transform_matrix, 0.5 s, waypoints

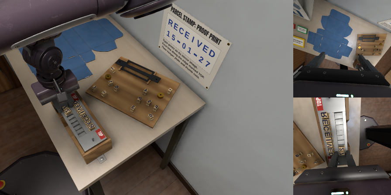R 286 -99 89, 0 0 -100, -98 21 0, 25. L 571 154 396, 0 0 -100, 9 -100 0, 110. Base. Camera 145 -501 635, 51 34 -79, 64 -76 8
right matrix: -0.207 -0.978 0.002 0.286 -0.978 0.207 -0.002 -0.099 0.002 -0.003 -1.000 0.089; gripper: 0.025
left matrix: 0.996 0.089 -0.004 0.571 0.089 -0.996 0.002 0.154 -0.004 -0.002 -1.000 0.396; gripper: 0.110
base: 0.000 0.000 0.000

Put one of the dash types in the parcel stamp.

right matrix: -0.217 -0.976 -0.001 0.296 -0.976 0.217 0.001 -0.100 -0.001 0.001 -1.000 0.110
left matrix: 0.996 0.089 -0.004 0.571 0.089 -0.996 0.003 0.153 -0.004 -0.003 -1.000 0.396
